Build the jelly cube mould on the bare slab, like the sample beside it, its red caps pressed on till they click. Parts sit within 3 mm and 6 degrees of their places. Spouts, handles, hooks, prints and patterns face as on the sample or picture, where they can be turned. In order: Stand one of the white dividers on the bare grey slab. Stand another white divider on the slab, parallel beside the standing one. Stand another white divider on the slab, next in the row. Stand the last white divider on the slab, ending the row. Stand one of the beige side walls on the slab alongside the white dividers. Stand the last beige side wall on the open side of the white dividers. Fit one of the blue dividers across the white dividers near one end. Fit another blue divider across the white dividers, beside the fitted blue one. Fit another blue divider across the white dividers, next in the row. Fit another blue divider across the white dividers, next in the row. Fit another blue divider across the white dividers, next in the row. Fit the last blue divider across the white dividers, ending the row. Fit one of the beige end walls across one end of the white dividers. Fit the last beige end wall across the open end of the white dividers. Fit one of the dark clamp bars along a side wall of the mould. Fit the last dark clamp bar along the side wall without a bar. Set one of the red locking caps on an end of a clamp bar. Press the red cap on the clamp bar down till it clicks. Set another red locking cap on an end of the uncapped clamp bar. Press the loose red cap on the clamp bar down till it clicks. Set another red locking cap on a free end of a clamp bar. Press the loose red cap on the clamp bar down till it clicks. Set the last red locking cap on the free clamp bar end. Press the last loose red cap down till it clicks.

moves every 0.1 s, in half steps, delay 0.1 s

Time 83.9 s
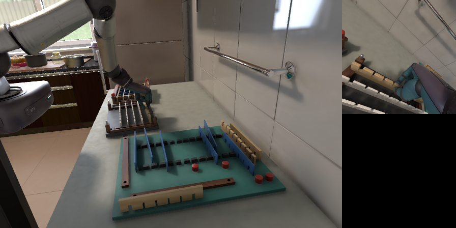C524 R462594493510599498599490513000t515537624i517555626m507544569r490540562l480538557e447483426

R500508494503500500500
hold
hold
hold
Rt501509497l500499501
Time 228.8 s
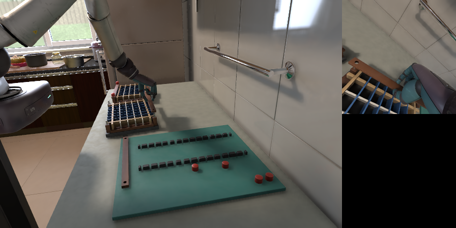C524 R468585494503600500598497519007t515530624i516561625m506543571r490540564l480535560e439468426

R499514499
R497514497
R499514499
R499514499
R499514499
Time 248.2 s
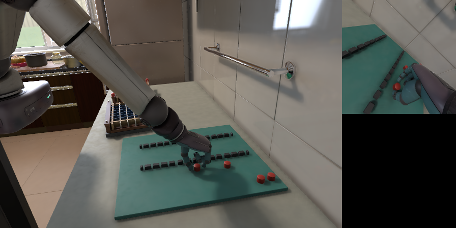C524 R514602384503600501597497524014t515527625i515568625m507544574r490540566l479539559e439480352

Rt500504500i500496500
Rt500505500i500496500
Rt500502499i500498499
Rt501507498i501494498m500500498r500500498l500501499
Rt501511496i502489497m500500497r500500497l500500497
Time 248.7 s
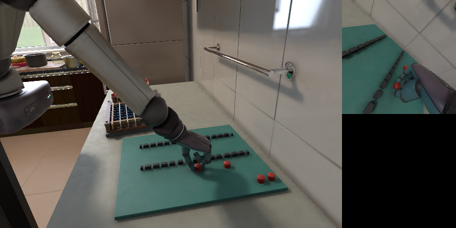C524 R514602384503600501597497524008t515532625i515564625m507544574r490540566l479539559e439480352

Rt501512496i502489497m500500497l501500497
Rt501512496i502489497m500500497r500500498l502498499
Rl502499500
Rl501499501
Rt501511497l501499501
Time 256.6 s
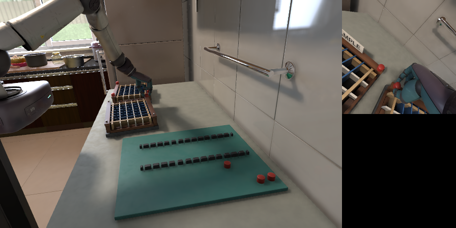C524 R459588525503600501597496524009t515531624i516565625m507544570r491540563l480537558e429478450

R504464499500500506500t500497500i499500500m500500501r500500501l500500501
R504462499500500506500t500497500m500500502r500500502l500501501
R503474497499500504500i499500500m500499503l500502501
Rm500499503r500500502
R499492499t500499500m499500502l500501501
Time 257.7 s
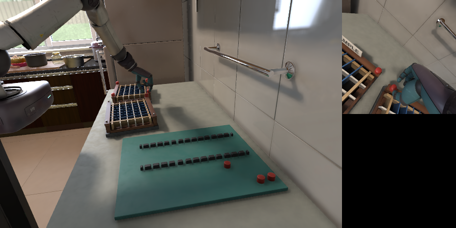C524 R460583525500600500597500524013t515527624i515567625m506543574r491540565l479539560e429475447

R499502499t500503500i500495500
R497502497t500503500
R499502496i500495500
R499502496t500503500i501495500
R500504497t500503500i501495500
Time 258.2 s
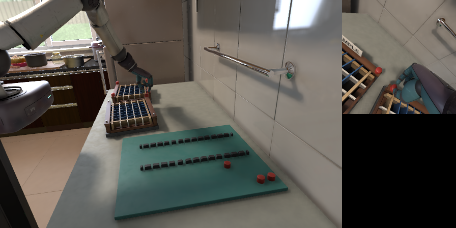C524 R460583525500600500597500524004t515533624i516560625m506543574r491540565l479539560e429475447

R499504499t500503500i501495500
R499506499t500503500i500495500
R499508499t500503501i500495500
R499512499t500503500
R497514497t500504500
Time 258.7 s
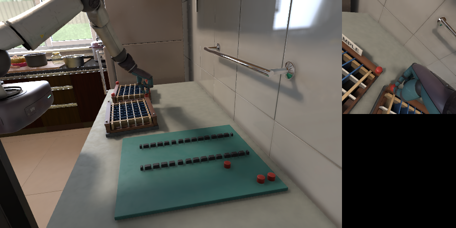C524 R460585525500600500597500524000t515537624i516553626m506543574r491540565l479539560e430476448

R497518497t500506500
R497522497t500504500
R497526497t500506498i501493498m500500499l500500499
R499530496t501507497i502491497m501500497r499501498l500500498
R497534494r500500497l500500497
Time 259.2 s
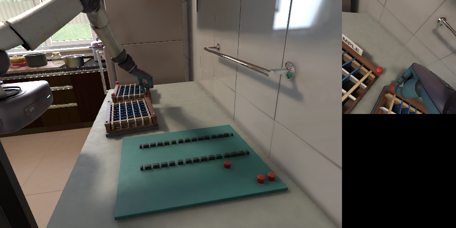C524 R460585526500600500597499524000t515538625i517552626m506543574r491540565l479539559e430477448

R496538496m500500497r500500497
R496542496m500500497r500500497l500501498
R496538496
R501502501500500500500
hold
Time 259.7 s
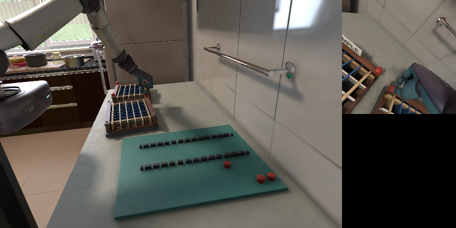C524 R460585526501600501597499524000t515537625i517550625m506543569r490540561l479540556e430478449

hold
R500502500t501510497m500501499r500501499l500500499
Rt502512496i501493497m500501498
Rt503513496i501492497r500501498l500501498
R500502497t502509497i500495498m500500498
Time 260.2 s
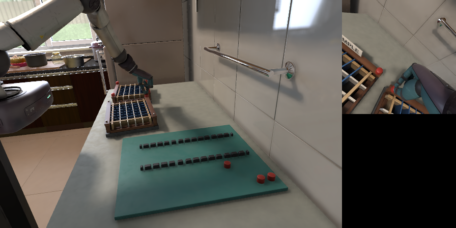C524 R460585526501600501597499524000t513537625i518548625m506544568r490541560l478540555e430477448

R501484493t502503498i499502500m500500501r500500501l501500500
R505466486t502491500i498517502m500499504r500499504l501498503
R522458457t501481500i498524502m500499507r500500504l500499503
R540462422t500481500i498524500m500500506r500500504
R558476389t500488500i499515499m500500502l500500502
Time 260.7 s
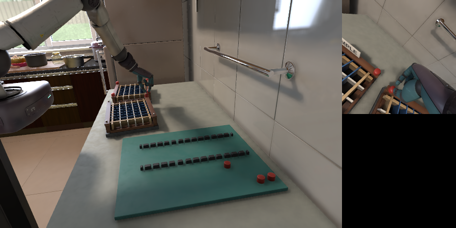C524 R461582525501600501597499524008t515529624i516562626m507543571r490541562l479539556e430474446

R569490372m500500501
R570498365r500499501l500500502
R571502363r500499501
R571502360
R571502360500500497500l501500501
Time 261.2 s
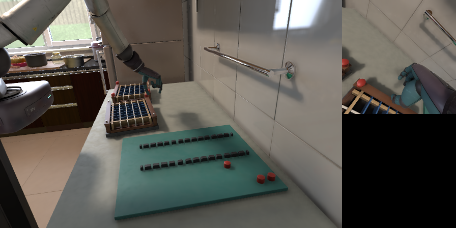C524 R474580502501600501597499524028t515517624i515577625m507543574r490540565l478539559e434465431

R571502360
R571504360
R573502362
R574502360
R571502360
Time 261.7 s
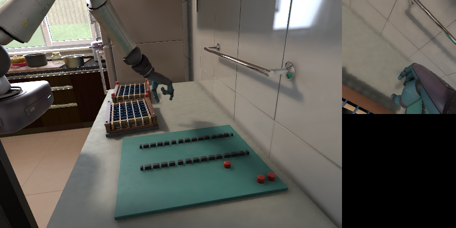C524 R488580476502600501597497524028t515517624i515577625m507543574r490540566l479539560e436460416

R573502362
R571504360
R571504360e514506419
R573504359501500499500e514508419
R574502360e513512421
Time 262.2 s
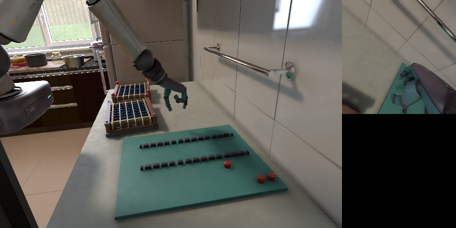C524 R502581450502600501597498524028t515517624i515577625m507543574r490540566l479539560e438459402

R574502360e513514429
R573502362
R573502362500500497500
R571502363
R573502362
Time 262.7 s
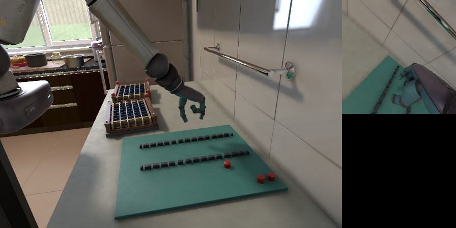C524 R516582424503600502597497524028t515517624i515577625m507543574r490540566l479539560e440461389

R571502363
R567508370
R563514377
R555528394e528552471
R547538412e529558470
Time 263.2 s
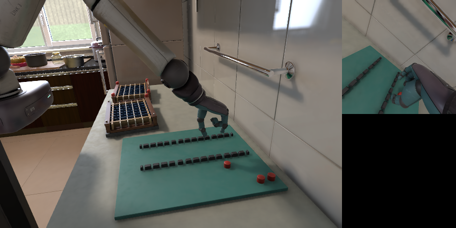C524 R530583399503600502597496524028t515517624i515577625m507543574r490540566l479539560e443466382

R533550434e528560468
R523556453e525560468
R514554474e521554470
R507546487e515544476
R501532496e510530484
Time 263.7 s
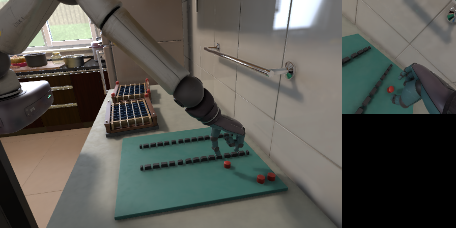C524 R537592386503600502597496524028t515517624i515577625m507543574r490540566l479539560e448477376

Re506516491
hold
hold
hold
hold
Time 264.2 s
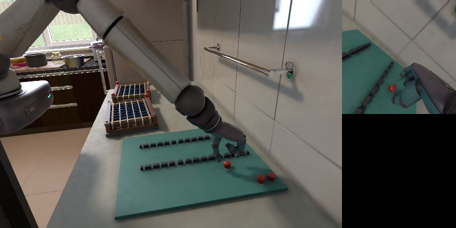C524 R537596385504600502597496524028t515517624i515577625m507543574r490540566l479539560e450481374

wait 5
R496508504t500505500i500495500
R494520506499500499500
R494532506t500505500i500495500
R497534503t500504500i500495500
R499526501t500504500i500495500
R500514500t500504500i500495500
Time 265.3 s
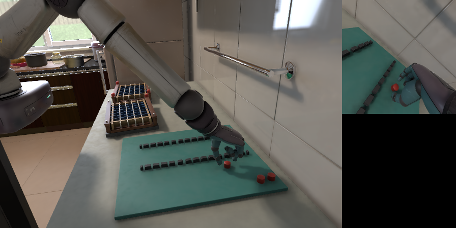C524 R537600386504600501597496524019t515523624i515571625m507543574r490540566l479539560e450483372

Rt500504500i500495500
Rt500505500i500495500
Rt500505500i500495500
Rt500505500i501495500
Rt500505500i501495500
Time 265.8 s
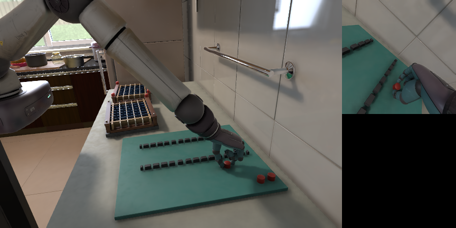C524 R537602386504600501597496524009t515529625i515563626m507543574r490540566l479539560e451485371

Rt501504498i501495498
Rt501510497i501490497m500500497r500500498l500500498
Rt501514495i502486495r500500497
Rm500500497l501500497
R497498500t501515496m500500497r500500497
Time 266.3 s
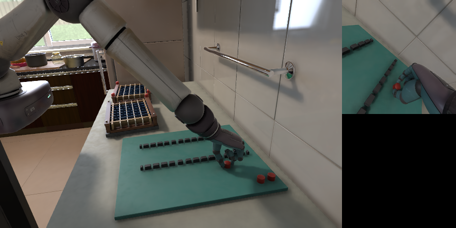C524 R537602386504600501597496524007t515531624i516561625m507543572r490540564l479539558e451485371

Rt501514496i502486495m500500497l502499500
hold
hold
Rl501499501
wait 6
R497478500
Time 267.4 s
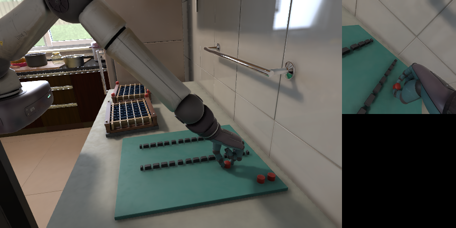C524 R537602386504600501597496524006t515531624i515561625m507543569r491540562l480538558e451485371

R497452500
R493416504e482432550
R485392513e471412561
R461392537e460402556
R435412562e451406533
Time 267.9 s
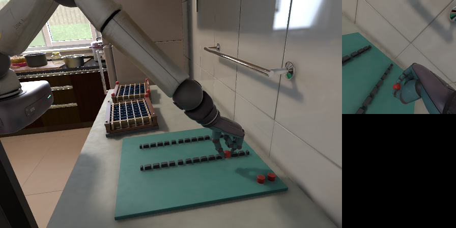C524 R536591387504600501597495524006t515531624i515561625m507543569r491540562l480538558e448477376

R409444585e451422505
R396472599e456446474
R389490606e464468454
R387498611e474484452
R389498612500498500500e481492462
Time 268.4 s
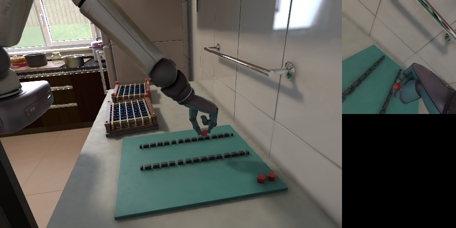C524 R520582404504600501597496523006t515531624i515561625m507543569r491540562l480538558e439463375

R387498611e488496480
R387498611e496496499
R386498609e503496514
R386498612e509498528
R387498611e512500539
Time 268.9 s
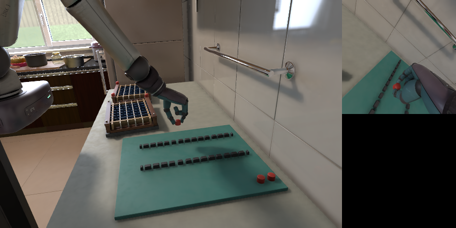C524 R499582425504600501597496524006t515531624i515561625m507543569r491540562l480538558e437462371

R387500611e516502552
R386500609e518504562
R386500609e521506570
R386500609e523510580
R387500608e521514587
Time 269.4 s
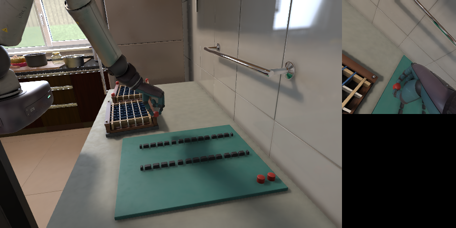C524 R477582447504600501597496524006t515531624i515561625m507543569r491540562l480538558e440462381

R389500609e520518597
R387500608e517520603
R387498611e513524610
R386498609
R386500609
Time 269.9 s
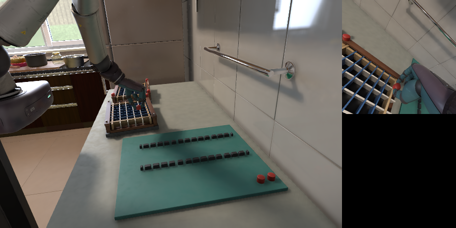C524 R456582468504600501597496524006t515531624i515561625m507543569r491540562l480538558e444465399

R387498608
R387500608
R389498606e481538621
R389498606
R394498601
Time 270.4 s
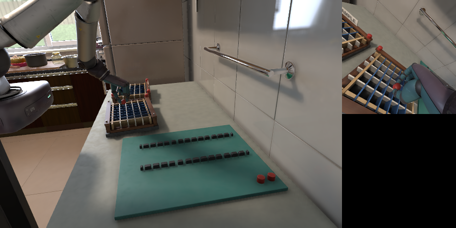C524 R435582489504600501597496524006t515531624i515561625m507543569r491540562l480538558e442471422

R401500594
R412500582
R422500572
R433500563
R441504555
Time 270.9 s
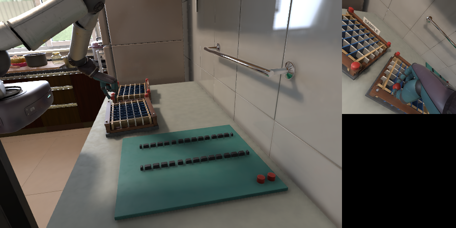C524 R418582506504600500597496524006t515531624i515561625m507543569r491540562l480538558e435477442

R455512540
R468518527
R480516514
hold
hold
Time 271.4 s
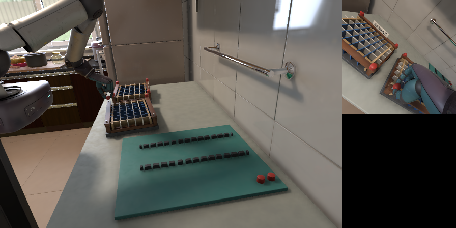C524 R411585513504600500597496524006t515531624i515561625m507543569r491540562l480538558e430481450

hold
hold
hold
hold
R500498497
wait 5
R499500496
R500504497503500500500e507510498
R500508497
R500512497
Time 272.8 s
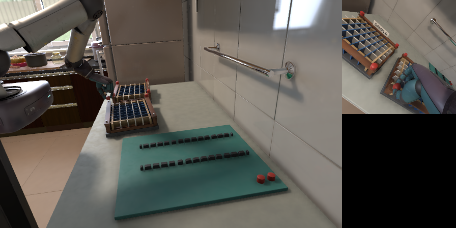C524 R411585513504600501597496524006t515531624i515561625m507543569r491540562l480538558e430482451

R500512497
R500514497
R499514499
R499498499
hold
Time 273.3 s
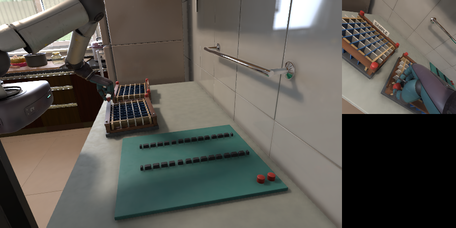C524 R411587513504600502597496524006t515531624i515561625m507543569r491540562l480538558e431484451

hold
hold
hold
hold
R499492496
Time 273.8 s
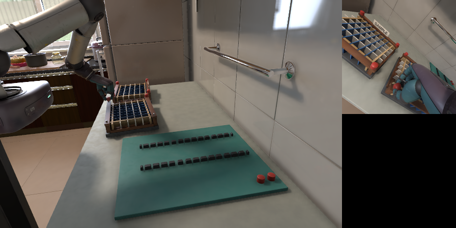C524 R411587513504600501597496524006t515531624i516561625m507543569r491540562l480538558e431484451

R497488497
R499484499
R499482499
hold
hold
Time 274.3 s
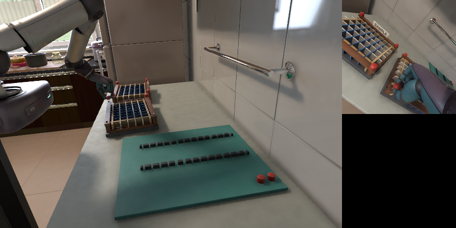C524 R411585513504600501597496524006t515531624i516561625m507543569r491540562l480538558e431482450

hold
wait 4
R499500499
R499506499
R497510500
R496514499
